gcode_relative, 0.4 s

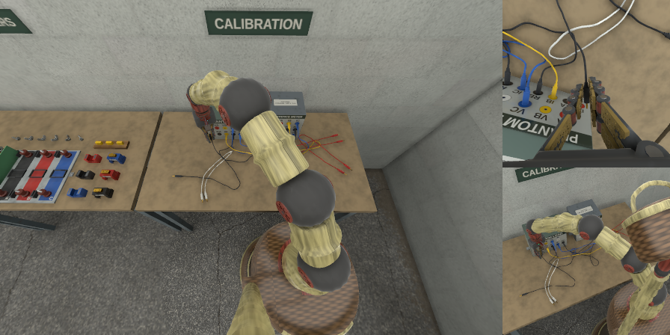R 658 339 129, 0 0 -100, -28 96 0, 10. Base. Camera 44 191 925, 46 -5 -88, -10 -100 0

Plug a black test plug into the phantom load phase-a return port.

G91 G1 X16.2 Y-26.3 Z-50.4 A-0.1 B0.4 C-17.8 S0.0
